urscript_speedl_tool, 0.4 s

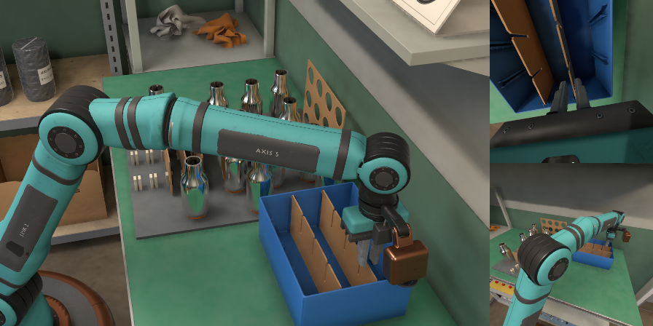R 236 805 794, 0 100 0, 97 0 26, 14. Base. Camera 937, 0 59 81, 100 0 0

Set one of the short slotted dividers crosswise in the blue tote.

speedl(in_tool([0.147, -0.063, -0.105, 0.00, 0.00, 0.02]), a=5)
rq_move(209)
set_base([0.000, 0.000, 0.000])
